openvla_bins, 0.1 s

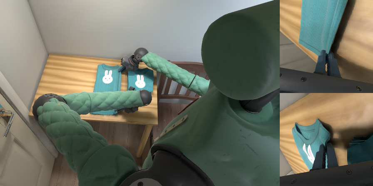R -127 -147 1406, -66 40 64, 75 37 55, 6. L -133 99 1247, -74 35 57, 67 41 62, 6. Base. Camera 1139, 11 -53 -84

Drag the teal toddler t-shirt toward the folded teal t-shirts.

128 127 127 128 128 128 60 128 127 127 128 128 128 60 128 128 128
